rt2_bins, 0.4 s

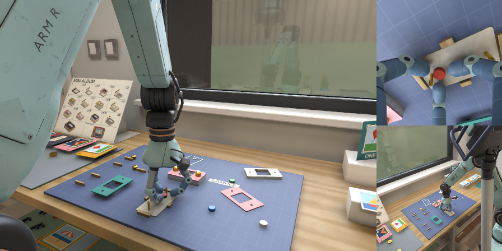R 352 209 14, 0 -1 -100, -77 64 -1, 26, tips 0 -21 133, 18 10 133, -18 10 132. Base. Camera 6 -218 338, 69 68 -26, 70 -71 0

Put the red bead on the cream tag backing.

0 128 128 124 128 128 128 219 128 132 129 125 126 129 131 127 129 128 128 128
